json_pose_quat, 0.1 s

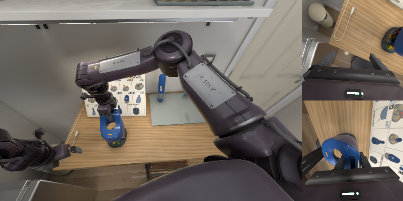R 525 33 177, 0 -1 -100, 94 -35 0, 42. L 412 271 135, 24 0 -97, 0 -100 0, 110. Base. Camera 129 -27 679, 61 -27 -75, -40 -92 0
{"right": {"position": [0.525, 0.033, 0.177], "rotation": [0.003, 0.821, 0.570, -0.003], "gripper": 0.042}, "left": {"position": [0.412, 0.271, 0.135], "rotation": [0.001, 0.992, 0.000, 0.123], "gripper": 0.110}, "base": [0.000, 0.000, 0.000]}

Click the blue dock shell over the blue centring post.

{"right": {"position": [0.526, 0.035, 0.170], "rotation": [0.002, 0.821, 0.572, -0.001], "gripper": 0.033}, "left": {"position": [0.412, 0.270, 0.135]}}
